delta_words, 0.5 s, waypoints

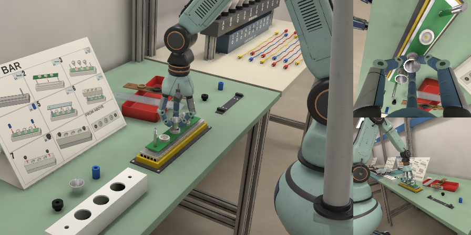R 27 568 1113, 0 100 0, -86 -1 50, 26, tips 0 -21 146, 18 11 146, -18 11 146. Base. Camera 647, 2 45 89, 100 -5 0

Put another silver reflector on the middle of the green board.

R down 12 ccw 1 close 15t500502499i497497499m504499499 B500500500
